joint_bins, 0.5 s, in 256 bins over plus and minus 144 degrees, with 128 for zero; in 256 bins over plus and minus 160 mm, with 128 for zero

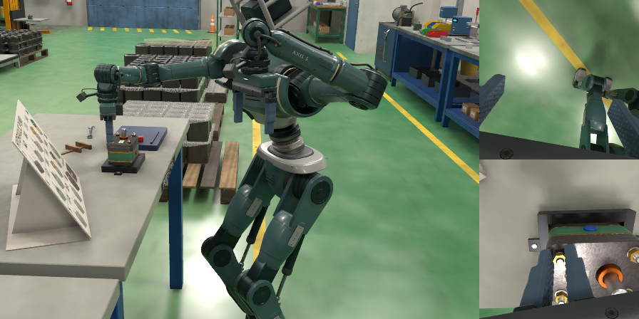R joints 79 31 -72 82 -102 101 67, 531 -165 111, 0 0 -100, -32 -95 0, 13. L joints 150 79 -122 103 106 -115 31, 351 438 294, 0 1 -100, 12 -99 -1, 110. Torso joints 389. Base. Camera 970 1476 623, -46 -82 -33, -88 48 3

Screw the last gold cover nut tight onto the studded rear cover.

127 128 130 129 127 129 185 0 128 128 128 128 128 128 128 255 128 128 128 128
